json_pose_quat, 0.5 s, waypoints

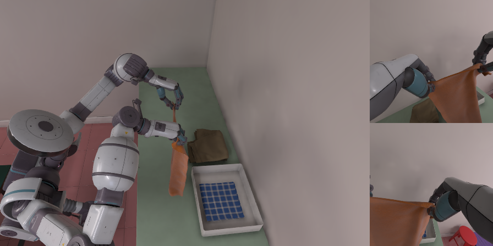R 706 -84 608, 40 25 -88, 88 -37 29, 0, tips 23 52 151, 30 72 154, 6 69 153. L 706 105 635, 28 -24 -93, -95 6 -30, 0, tips 22 -53 151, 30 -72 155, 6 -69 153. Base. Camera 608 -781 1371, 13 72 -69, 99 -12 6
{"right": {"position": [0.706, -0.084, 0.608], "rotation": [0.014, 0.790, 0.562, 0.242], "gripper": 0.000, "thumb": [0.023, 0.052, 0.151], "index": [0.030, 0.072, 0.154], "middle": [0.006, 0.069, 0.153]}, "left": {"position": [0.706, 0.105, 0.635], "rotation": [0.021, -0.659, 0.728, -0.187], "gripper": 0.000, "thumb": [0.022, -0.053, 0.151], "index": [0.030, -0.072, 0.155], "middle": [0.006, -0.069, 0.153]}, "base": [0.000, 0.000, 0.000]}

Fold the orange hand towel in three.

{"right": {"position": [0.705, -0.085, 0.608], "rotation": [0.010, 0.791, 0.562, 0.241], "gripper": 0.001, "thumb": [0.024, 0.067, 0.144], "index": [0.029, 0.058, 0.149], "middle": [0.006, 0.064, 0.151]}, "left": {"position": [0.707, 0.105, 0.635], "thumb": [0.024, -0.070, 0.144], "index": [0.029, -0.057, 0.148], "middle": [0.006, -0.064, 0.151]}, "base": [0.056, -0.017, -0.002]}
